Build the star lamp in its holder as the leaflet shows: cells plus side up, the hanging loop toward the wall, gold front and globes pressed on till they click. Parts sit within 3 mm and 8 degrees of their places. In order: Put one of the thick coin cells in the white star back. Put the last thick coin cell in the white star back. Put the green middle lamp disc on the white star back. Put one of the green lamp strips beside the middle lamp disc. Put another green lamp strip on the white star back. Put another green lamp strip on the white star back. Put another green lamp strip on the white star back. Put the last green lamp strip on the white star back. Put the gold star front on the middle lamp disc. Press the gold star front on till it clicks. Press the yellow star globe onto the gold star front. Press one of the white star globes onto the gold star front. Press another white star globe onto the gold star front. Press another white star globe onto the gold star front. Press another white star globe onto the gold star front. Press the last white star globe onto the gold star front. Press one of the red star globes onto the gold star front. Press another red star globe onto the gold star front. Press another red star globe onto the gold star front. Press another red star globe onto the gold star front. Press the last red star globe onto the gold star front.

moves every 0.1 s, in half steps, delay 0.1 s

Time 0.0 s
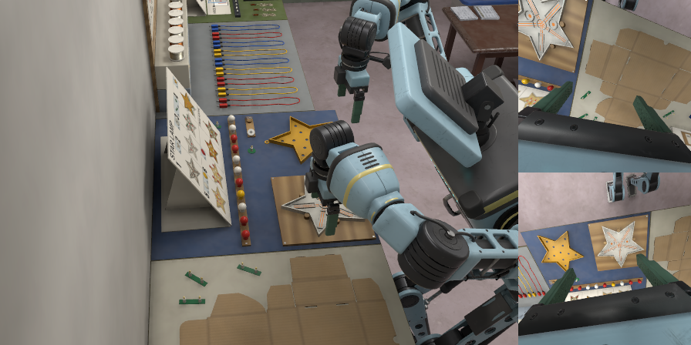C542 R562728573501600501519500402110e603677637 L539743489499600500520500402110e580701426

hold
B501498498
B504492492
B507485485
B511477478
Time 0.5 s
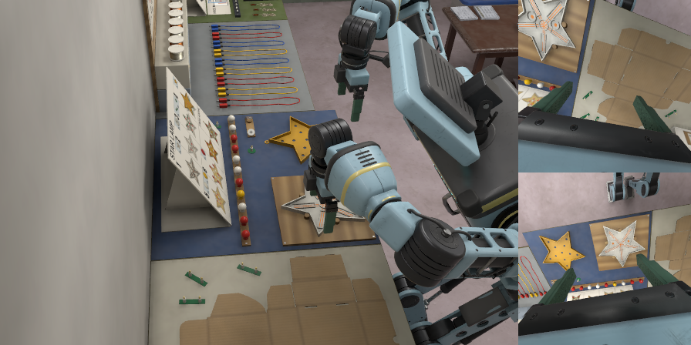C542 R561728577500600501516501401110e604677641 L537743494499600500517500402110e576701430

B513472474
B515468470
B515467468
B515468469
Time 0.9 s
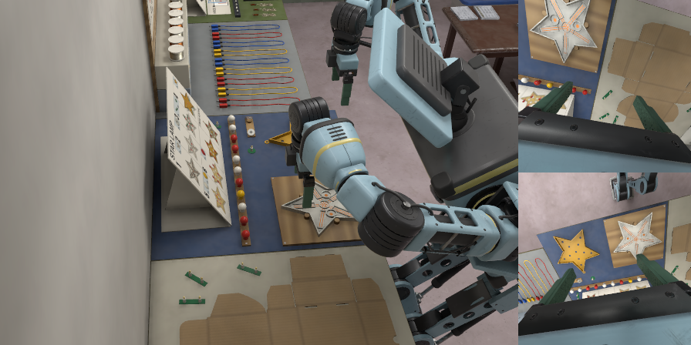C542 R558728598501600501508500400110e606677657 L526743517499600500509500400110e560701449

B514471472
B512475476
B508481482
B505489489
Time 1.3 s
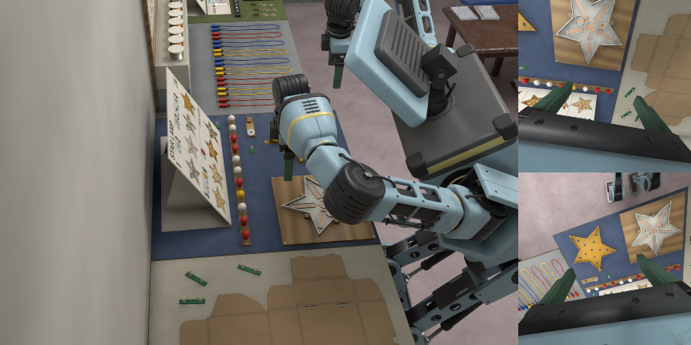C542 R556729615501600500500500400110e609677671 L519743537500600500502500400110e548701467

hold
hold
hold
hold
